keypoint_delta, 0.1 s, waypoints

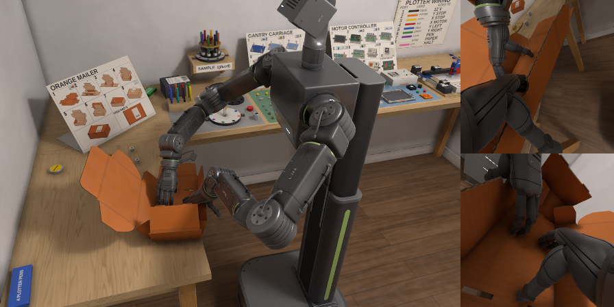R -197 907 1002, -1 100 -3, -8 -3 -100, 81, tips 11 -13 102, 18 92 103, 5 89 104, -10 93 100, -24 91 84. L -85 906 944, 10 99 -5, 88 -11 -47, 81, tips 15 22 96, 18 -100 97, 3 -105 96, -10 -101 96, -23 -97 78. Base. Camera 1769, 0 57 82, 100 -1 0

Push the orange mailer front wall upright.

R501508498503497508503504508t502500500i500500500m501497502r500500500l500500500 L496507499507495496510502499t500500500i500499501m504516506r500500500l500500499 B500500500
